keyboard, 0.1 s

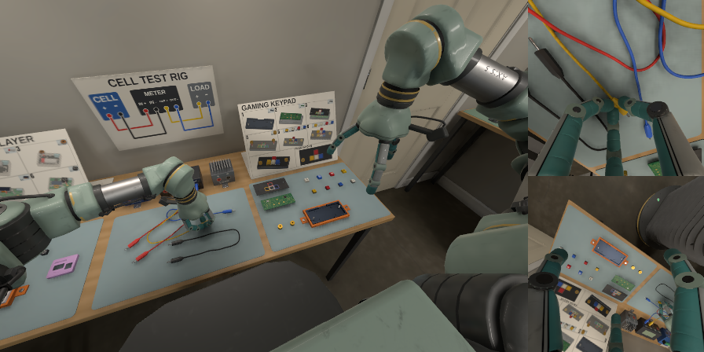R 238 305 347, 0 100 0, -93 0 -37, 142, tips 0 -82 147, 71 41 147, -71 41 147. L -205 575 347, 7 100 4, -38 -1 93, 5, tips 0 12 146, 7 -8 144, -5 -8 144. Base. Camera 590, 0 71 70, 100 0 0

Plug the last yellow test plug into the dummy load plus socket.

L> z3 thumb 0 -1 -1
